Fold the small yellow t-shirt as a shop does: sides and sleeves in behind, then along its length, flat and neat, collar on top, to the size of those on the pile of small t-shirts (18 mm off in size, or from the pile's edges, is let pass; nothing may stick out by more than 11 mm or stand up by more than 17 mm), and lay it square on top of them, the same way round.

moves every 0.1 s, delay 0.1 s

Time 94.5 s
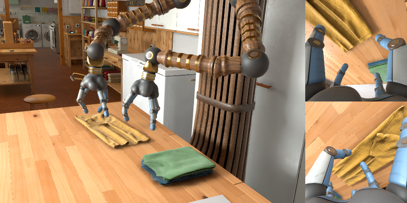C516 R432612611493600496582508556046t500467679i646500658m500532679r354500658e444519716 L488609577478597487580526554133t500596681i616500678m500444679r386500678e599539544

Lt500522492i485500506r515500505
Rt500489500i503500497m500506499r499500498 Lt500521491i485500505r515500505
Rt500485502i493500505r508500506 Lt500521490i485500504r515500504
Rt500478505i488500510m500506499r512500510 Lt500516492i485500504r515500503
Rt500478504i488500510m500507500r513500509 Lt500511494i485500503r515500503
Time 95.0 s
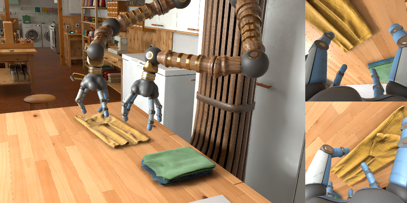C516 R432612611493600496582508556071t500448682i639500663m500538678r362500664e444519716 L488609577478597487580526554171t500631666i592500686m500440679r411500686e599539544

Rt500478502i487500509m500508500r513500509 Lt500509495i485500503r515500502
Rt500477500i487500509m500509500r513500508 Lt500507495i485500502r515500502
Rt500477499i487500508m500509501r514500508 Lt500506496i485500501r515500501
Rt500477498i486500507m500510501r514500507 Lt500506496i485500501r515500500
Rt500477496i486500507m500510501r514500507 Lt500504496i485500500r515500500
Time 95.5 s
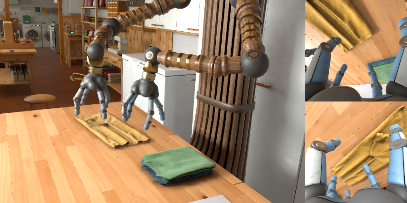C516 R432612611493600496582508556120t500412682i619500676m500551679r383500676e444519716 L488609577478597487580526554182t500642659i569500688m500440679r433500688e599539544

Rt500478495i486500506m500510500r514500506 Lt500504497i485500500r515500499
Rt500478493i485500506r515500505 Lt500502498i485500499r515500499
Rt500478492i485500505r515500505 Lt500499500i485500498r515500498
Rt500479490i485500505r515500504 Lt500505496i487500498r515500497
Rt500481490i485500504r515500503 Lt500505497i490500498r511500497
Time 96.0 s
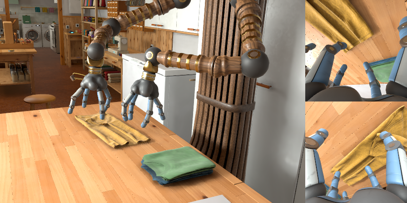C516 R432612611493600496582508556160t500380672i599500683m500560679r402500683e444519716 L488609577478597487580526554183t500643659i549500687m500440679r453500686e599539544

R501499501t500486492i485500503r515500503 L501500502t500505497i492500498r508500497
R502499500500501499500t500491495i485500503r515500502 L502501503500501499500t500503497i494500498r506500497
R502499498501502499500t500494496i485500502r515500502 L504502505500502499500i495500498r506500497
R503499497501503499500t500494496i485500501r515500501 L505503506501502498500t500502498i496500498r506500497
R504499496501503498500t500495496i485500501r515500500 L506504508501503497500t500501499i496500498r505500497
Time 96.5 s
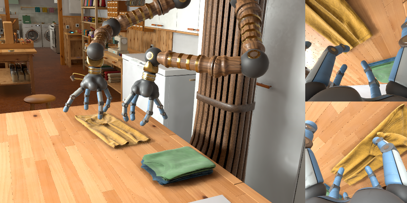C516 R433611610495600497584506554177t500363662i577500688m500560679r425500686e445519714 L489610579479597488581524553191t500651653i539500684m500440679r464500681e599539544

R505499495502503497500t500495496i485500500r515500500 L507505509501504497500i497500498
R505499495502504497500i485500500r515500499 L507505510501504497500i497500498
R505499495501504498500i485500499r515500499 L508505510501504497500i497500498
R504499495501504498500i485500498r515500498 L508506510501504496500i497500497
R505498495502504497500i485500498r515500497 L507506510501504496500i497500498
